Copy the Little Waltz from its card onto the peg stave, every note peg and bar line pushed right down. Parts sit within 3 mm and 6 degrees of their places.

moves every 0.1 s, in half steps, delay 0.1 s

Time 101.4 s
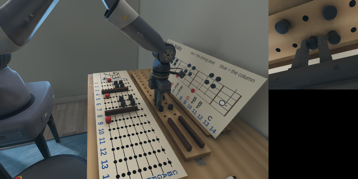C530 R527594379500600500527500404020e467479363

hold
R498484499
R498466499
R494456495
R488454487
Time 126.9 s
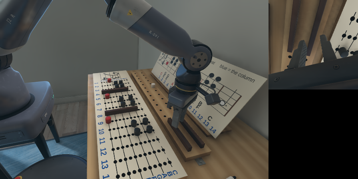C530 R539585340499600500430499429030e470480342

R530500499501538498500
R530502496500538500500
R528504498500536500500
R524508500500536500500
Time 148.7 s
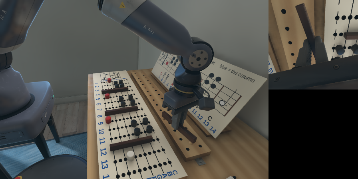C530 R534582332500600500416500446011e467476338

R465500470500462500500
R467502471500462500500
R468500470500464500500
R467500471499464502500
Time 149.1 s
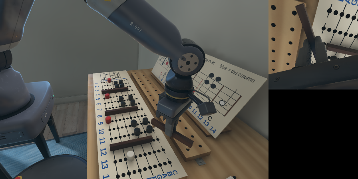C530 R527582325501600500435500424011e463472335

R467500471499462502500
R467502471502462501500
R465502470502464501500
R467500471500464500500
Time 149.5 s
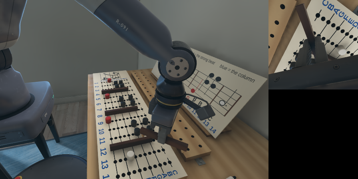C530 R520582319500600500458500409011e460468331

R467500471500462500500
R467502471500462500500
R467502471500464500500
R467500471500464500500
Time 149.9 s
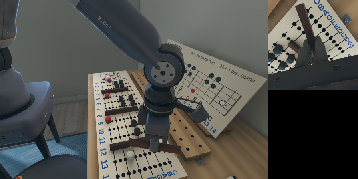C530 R513582312500600500486500401011e456466328

R467502471500462500500
R471506475500462500500
R474514481500464500500
R482530487500472500500
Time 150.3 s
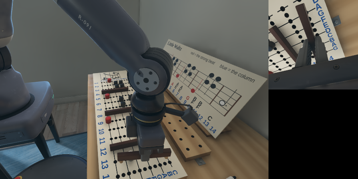C530 R507583306500600500514500401011e453464325

R489540491500480500500
R495528496500490500500
hold
hold
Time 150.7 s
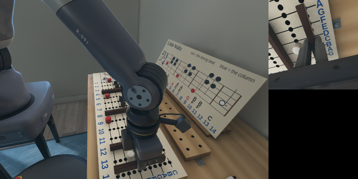C530 R505589305500600500527500404011e455466322

hold
R500510500
R498520499500498500500
R497524500
R497522500
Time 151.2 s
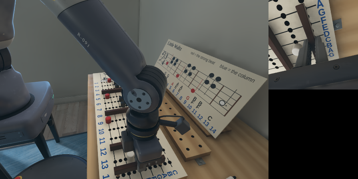C530 R505591305500600500527500404011e456467322

R499518502
R500514500
hold
hold
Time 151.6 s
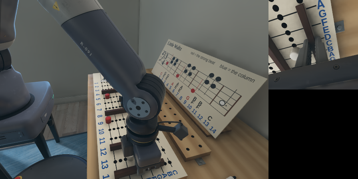C530 R505594305500600500527500404011e458469321

R500506500500500500519
hold
hold
R497500500
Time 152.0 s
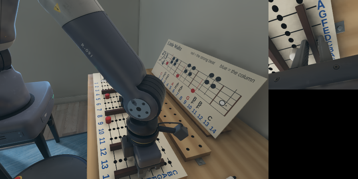C530 R505595305500600500527500404026e458470321

hold
hold
hold
R500482500
R500462500
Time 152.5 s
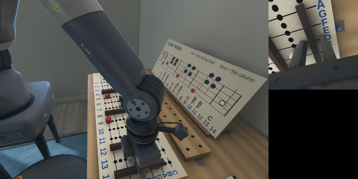C530 R505595305500600500528500404030e458469321

R499458502
R496464502
R492452503
R485436508
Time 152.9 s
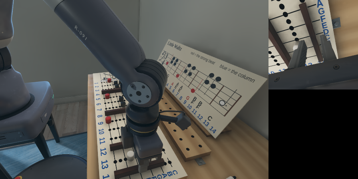C530 R505586305500600500528500404030e454465323

R474428515
R465424520
R454428526
R446434532
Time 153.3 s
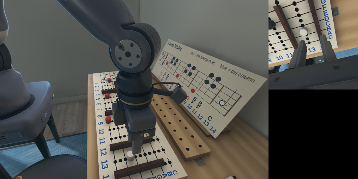C530 R500571308500600500528500404030e442455327

R440442536
R436450537
R440462536
R448472529
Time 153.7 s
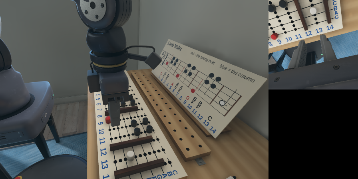C530 R487557315500600500528500404030e425445334

R460482521
R474490515
R488496508
hold
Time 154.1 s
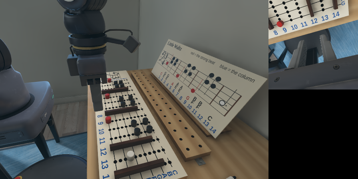C530 R478552320500600500528500404030e415442338

hold
hold
hold
hold
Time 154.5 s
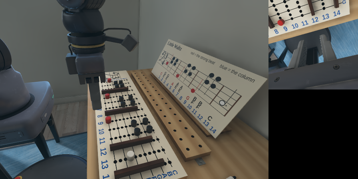C530 R478552321500600500528500404030e414442338

hold
hold
hold
hold
